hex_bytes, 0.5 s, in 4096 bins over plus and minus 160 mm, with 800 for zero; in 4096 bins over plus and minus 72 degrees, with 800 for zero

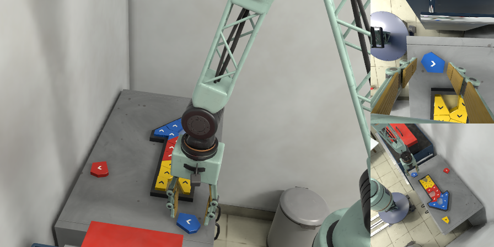R 79 829 688, 0 100 0, -97 0 23, 81. Base. Camera 886, 5 60 80, 100 -8 0

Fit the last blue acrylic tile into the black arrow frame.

7FF8098FD800800800898800800800
